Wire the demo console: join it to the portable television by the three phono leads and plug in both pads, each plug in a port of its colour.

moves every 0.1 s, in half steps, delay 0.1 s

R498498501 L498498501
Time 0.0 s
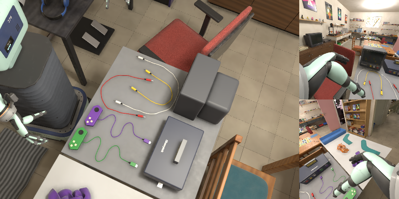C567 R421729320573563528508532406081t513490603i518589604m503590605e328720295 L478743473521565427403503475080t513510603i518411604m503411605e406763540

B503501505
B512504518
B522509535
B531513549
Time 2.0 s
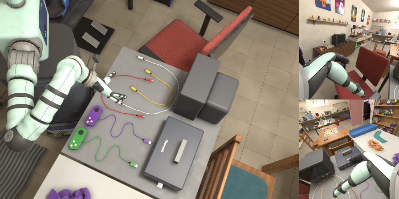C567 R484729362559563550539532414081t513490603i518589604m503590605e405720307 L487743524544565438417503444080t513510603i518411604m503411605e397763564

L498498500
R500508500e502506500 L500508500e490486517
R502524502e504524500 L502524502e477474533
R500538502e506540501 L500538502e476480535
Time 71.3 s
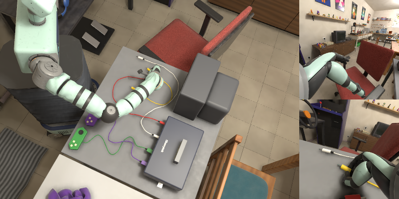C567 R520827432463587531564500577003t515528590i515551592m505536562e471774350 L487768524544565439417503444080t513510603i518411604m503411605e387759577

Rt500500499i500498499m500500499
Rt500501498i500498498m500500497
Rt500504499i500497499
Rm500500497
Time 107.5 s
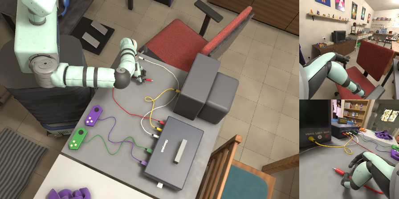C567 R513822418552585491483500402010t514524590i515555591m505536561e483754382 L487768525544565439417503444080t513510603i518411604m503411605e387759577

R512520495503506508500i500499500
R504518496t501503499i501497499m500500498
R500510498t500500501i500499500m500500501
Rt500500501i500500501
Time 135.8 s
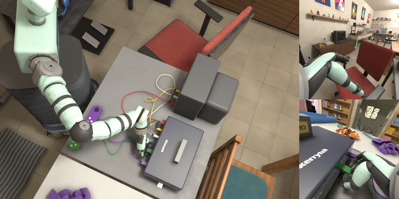C567 R517819318543588479457500410013t514522590i515557592m505537562e449747321 L487768524544565439417503444080t513510603i518411604m503411605e387758577

Rt500505500i500495500
hold
Ri500495500
Rt501499500i501495500
Rt500499499i500498498
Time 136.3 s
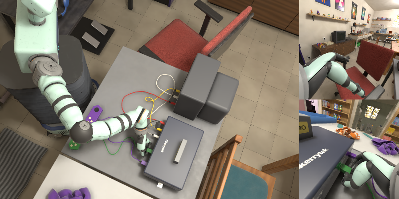C567 R517819318543588479457500410007t514525591i515553592m505537562e449747321 L487768524544565439417503444080t513510603i518411604m503411605e387758577

Rt501501498i501496497m500500497
R498498500t500503499i500498498
Rt500504499i500497499
Rm500500497
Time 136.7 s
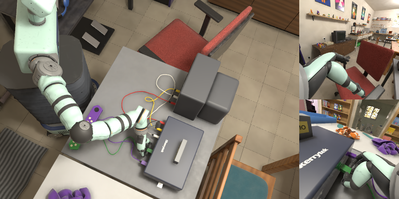C567 R517819318543588479457500410007t515525590i515552591m505537560e449747321 L487768524544565439417503444080t513510603i518411604m503411605e387758577

hold
Ri501496499m500500497
Rm500500497
hold
Rt500508497i501492497
Rt501514494i502487493
R502498500t502518491i503483490m500501499
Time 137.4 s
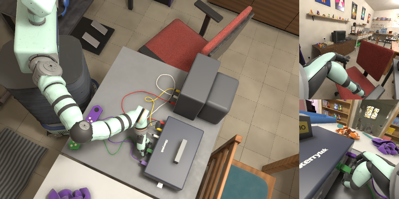C567 R517819318543588479457500410007t515525590i515552592m505537555e449747321 L487768524544565439417503444080t513510603i518411604m503411605e387758577

hold
R504496498t502518490i504482489m500501498
R506496497t502518490
R508496497
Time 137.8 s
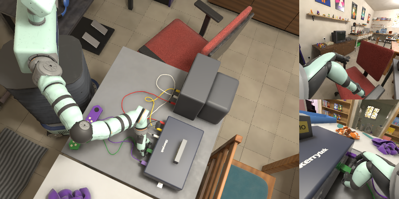C567 R517819318543588479457500410007t514526590i515552592m505538554e449747321 L487768524544565439417503444080t513510603i518411604m503411605e387758577

R510498497
hold
hold
R506498495
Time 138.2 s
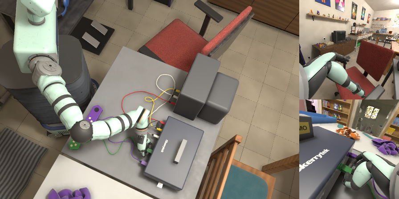C567 R517819318543588479457500410007t513526590i515552592m505538553e449748321 L487768524544565438417503444080t513510603i518411604m503411605e387758577

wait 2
R502498498t502509496i502490495
R500498500t500499500i500499500
Ri500501500
Rt500498500i500502500
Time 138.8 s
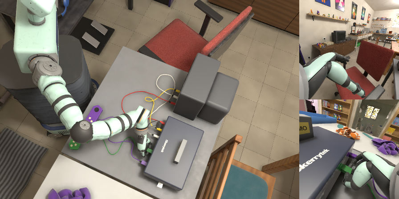C567 R517819318543588479457500410007t513526590i515552593m505538553e449748321 L487768524544565439417503444080t513510603i518411604m503411605e387758577

Rt500497501i500502500
Rt500497500i500503500
hold
Rt500500499
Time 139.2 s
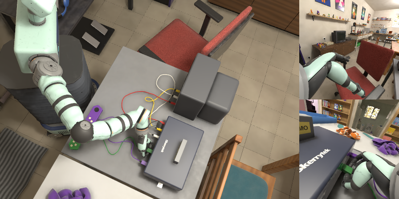C567 R518819318543588479457500410012t512522590i515556593m505538553e449748321 L487768524544565439417503444080t513510603i518411604m503411605e387758577

Rt501500500i500501499m500499504
Rm500500505
Ri500500499m500500505
R496496498m500500505
Rt501500500m500499504
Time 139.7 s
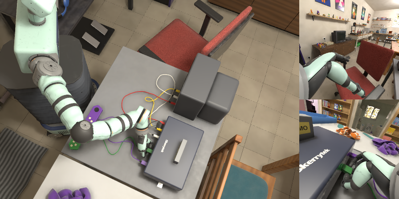C567 R518819318543588479457500410013t513522590i515557592m505538557e449748321 L487768524544565439417503444080t513510603i518411604m503411605e387758577

Rm500499504
hold
hold
R490498503
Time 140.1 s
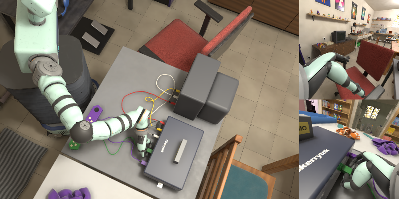C567 R517819318543588479457500410012t514522590i515557592m505536562e449747321 L487768524544565439417503444080t513510603i518411604m503411605e387758577

R483498508
R481496508
R485496506
R490498503
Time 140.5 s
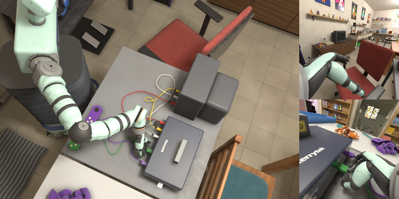C567 R514819319543588479457500410012t514522590i515557592m505536562e448747320 L487768524544565439417503444080t513510603i518411604m503411605e387758577

hold
hold
Rt500502500i500497500
Rt500505500i500495500
hold
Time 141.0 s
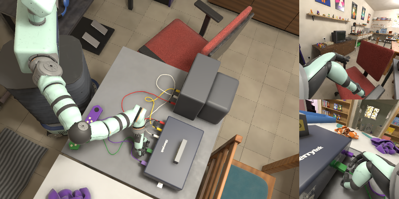C567 R514819319543588479457500410011t514523590i515555592m505536562e448747320 L487768524544565439417503444080t513510603i518411604m503411605e387758577

Ri501495500
Ri501495500
Ri501495500
Rt500502500i500495500
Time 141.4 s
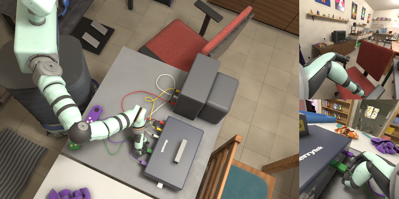C567 R514819319543588479457500410003t514527590i515549592m505536562e448747320 L487768524544565439417503444080t513510603i518411604m503411605e387758577

Ri500495500
Rt500503500i500495499
Rt500504500i500500499
Rt500504500i500501500
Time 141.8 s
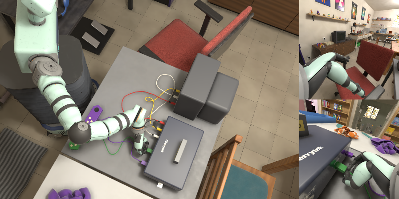C567 R514819319543588479457500410000t514529590i516545592m505536562e447746320 L487768524544565439417503444080t513510603i518411604m503411605e387758577

Rt500501499i500498499
Rt501502498i501494498m500500498
Rm500500497
hold
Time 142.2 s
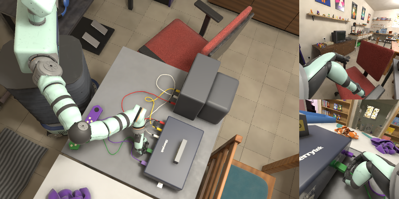C567 R514819319543588479457500410000t514530590i516545592m505537561e448747320 L487768524544565439417503444080t513510603i518411604m503411605e387758577

Rm500500497
Rm500500497
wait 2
R500498500t500506497i501494496m500500497
R504498500t501509496i502491495
R506498497
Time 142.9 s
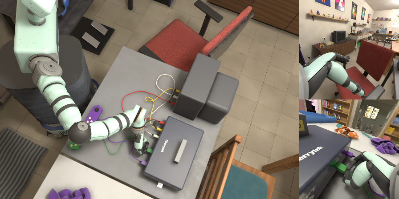C567 R514819319543588479457500410000t514530590i516544592m506537556e447747320 L487768524544565439417503444080t513510603i518411604m503411605e387758577

R508496497i502490494m500501498
R510498497t502509496
R512498495
R514498495
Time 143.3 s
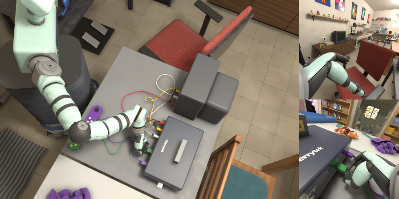C567 R514819319543588479457500410000t514530590i516545592m506538553e448747320 L487768525544565438417503444080t513510603i518411604m503411605e387758577

R502500500
hold
hold
hold
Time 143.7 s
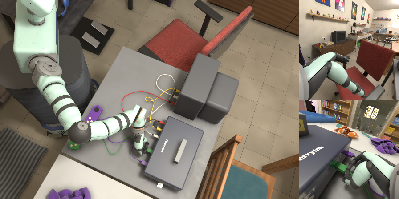C567 R514819319543588479457500410000t514530590i516545592m506538553e448747320 L487768524544565439417503444080t513510603i518411604m503411605e387758577

hold
hold
R500498502i502490494
R496498502t501504497i501496496m500500502
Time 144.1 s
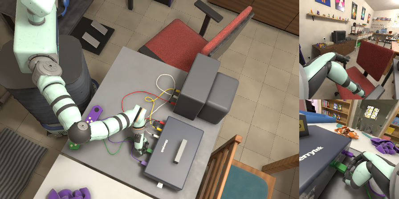C567 R514819319543588479457500410000t514530590i516545592m506538553e448747320 L487768524544565439417503444080t513510603i518411604m503411605e387758577

R494498503t500497500i499505499m500500505
R494496503t500492500i499511499m500497506
R494496503t499491501i498512500m500499507
Rm500499503
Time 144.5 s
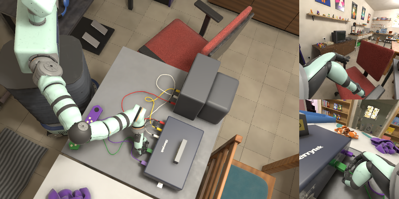C567 R513819320543588479457500410005t515526590i515551591m506536558e447746320 L487768524544565439417503444080t513510603i518411604m503411605e387758577

Rt500498501i500503501m500501503
hold
Ri500499500
hold
R496494500
